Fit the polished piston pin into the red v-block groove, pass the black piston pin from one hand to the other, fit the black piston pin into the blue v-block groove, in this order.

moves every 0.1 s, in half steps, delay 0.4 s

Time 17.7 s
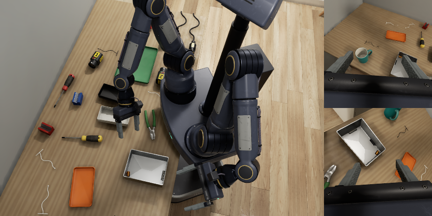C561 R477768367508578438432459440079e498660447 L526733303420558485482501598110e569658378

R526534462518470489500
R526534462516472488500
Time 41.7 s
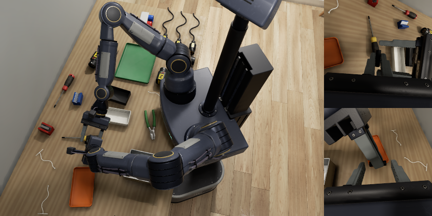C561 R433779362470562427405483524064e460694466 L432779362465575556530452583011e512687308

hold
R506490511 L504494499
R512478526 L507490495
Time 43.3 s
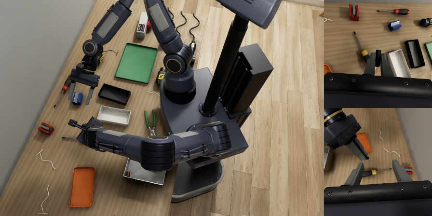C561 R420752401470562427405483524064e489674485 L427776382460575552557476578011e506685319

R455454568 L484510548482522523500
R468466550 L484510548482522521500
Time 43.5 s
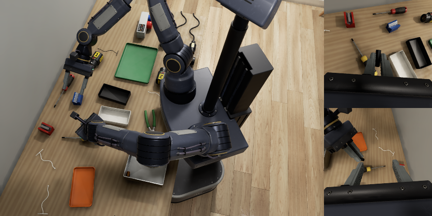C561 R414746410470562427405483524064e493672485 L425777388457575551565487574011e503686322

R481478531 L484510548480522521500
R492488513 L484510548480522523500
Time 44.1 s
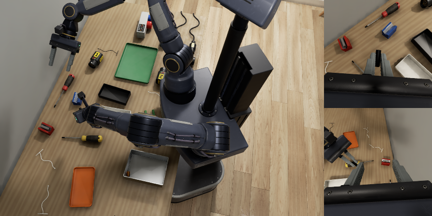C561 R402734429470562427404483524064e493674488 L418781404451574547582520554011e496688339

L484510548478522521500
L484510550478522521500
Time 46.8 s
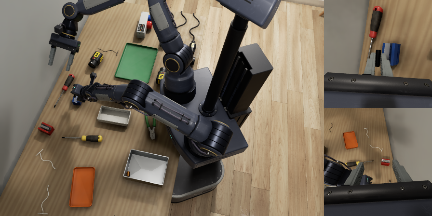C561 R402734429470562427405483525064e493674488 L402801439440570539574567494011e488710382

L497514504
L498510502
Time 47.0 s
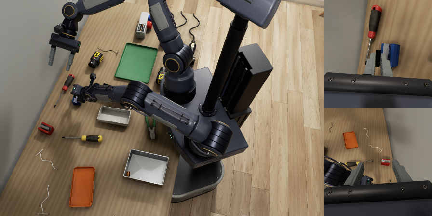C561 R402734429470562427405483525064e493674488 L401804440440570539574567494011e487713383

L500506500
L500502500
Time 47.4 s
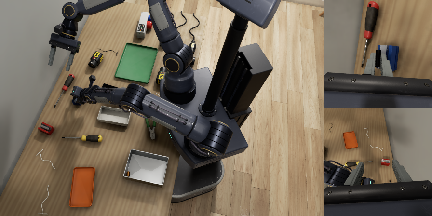C561 R402734429470562427405483525064e493674488 L399810441440570539574567494011e486720384

hold
L502498498500500500510
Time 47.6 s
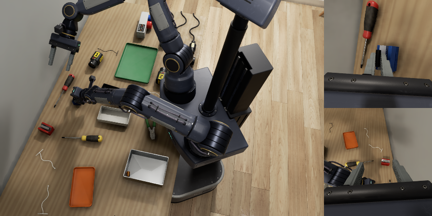C561 R402734429470562427405483525064e493674488 L399811441440570539574567494011e485721384

L502498498500500500505
hold
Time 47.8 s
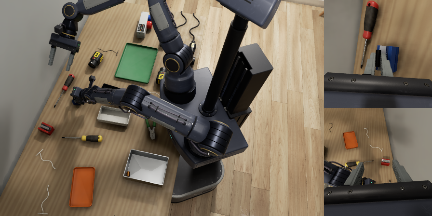C561 R402734429470562427405483525064e493674488 L398811441440569539574567494011e485721384

hold
hold
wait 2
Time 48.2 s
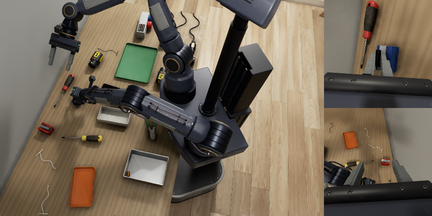C561 R402734429470562427405483525064e493674488 L398811441440570539574567494012e485721384

L504496499
L506492499
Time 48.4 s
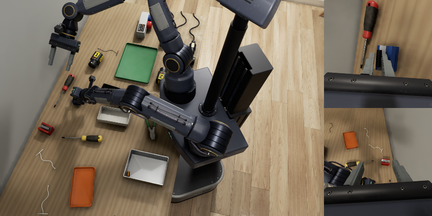C561 R402734429470562427405483525064e493674488 L398811441440570539574567494016e485721384

L508490499
L510490500
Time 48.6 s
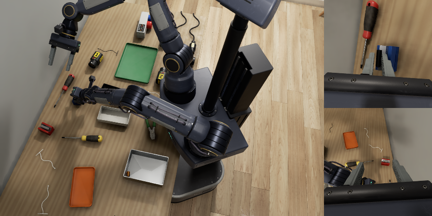C561 R402734429470562427405483525064e493674488 L398811441440570539574567494016e485721384

L512490500
L512486498
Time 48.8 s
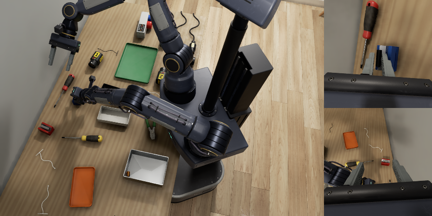C561 R402734429470562427405483525064e493674488 L399811441440570539574567494016e485721384

L512484498
L521476495
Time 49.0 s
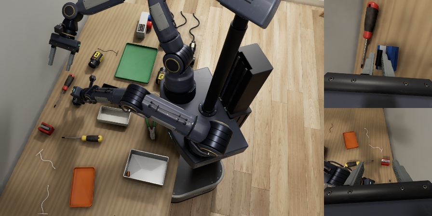C561 R402734429470562427405483524064e493674488 L399810441440570539574567495016e486720384

L530460491
L537440484500500500509
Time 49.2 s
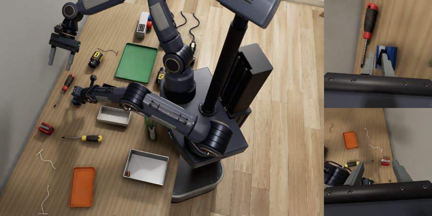C561 R402734429470562427405483524064e493674488 L400809441440570539574567494016e486718385

L543426472
R502498498 L542416464500500500517
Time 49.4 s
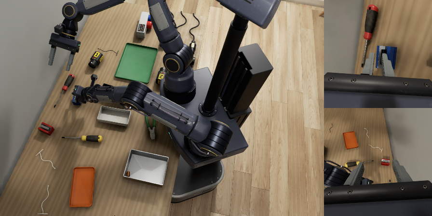C561 R402734429470562427405483524064e493674488 L402807441440570539574567495016e487716385

L536418463
L527432468500500500519
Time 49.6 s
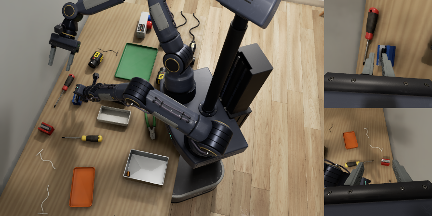C561 R402734429470562427405483524064e493674488 L405802440440569539574567494016e489710385

L520452477
L512474488
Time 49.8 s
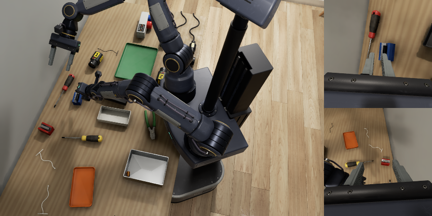C561 R402734429470562427405483524064e493674488 L410793437440569539574567495016e492701383

hold
hold
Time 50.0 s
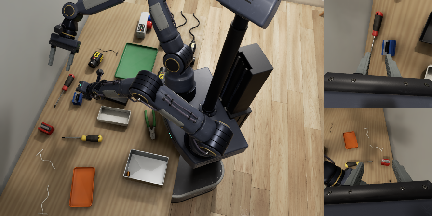C561 R402734429470562427405483524064e493674488 L413785433439569539574567495039e496692379

L502498498
hold
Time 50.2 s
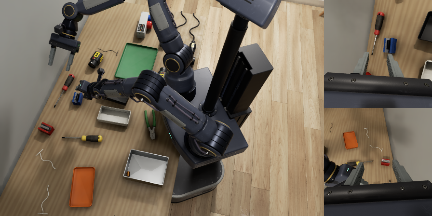C561 R402734429470562427405483524064e492674488 L415781431440569539574567495040e499687377

hold
hold
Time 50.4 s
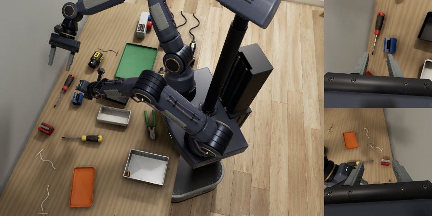C561 R402734429470562427405483524064e492674488 L415780431440569539574567495040e499687376

hold
hold
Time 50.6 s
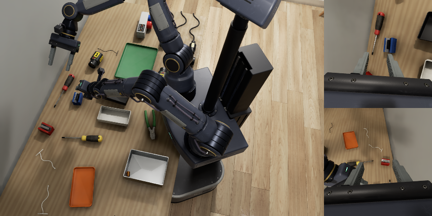C561 R402734429470562427405483525064e492674488 L415780431440569539574567495040e499687376

hold
hold
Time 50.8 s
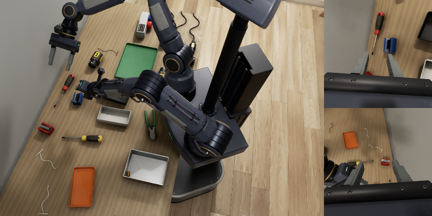C561 R402734429470562427405483525064e493674488 L415780431440569539574567495040e499686376

hold
hold
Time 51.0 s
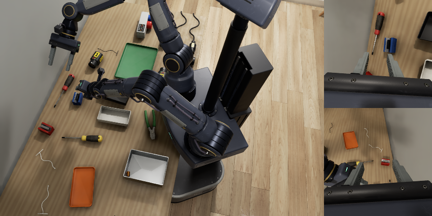C561 R402734429470562427405483525064e493674488 L415780431440569539574567495040e499687376

done
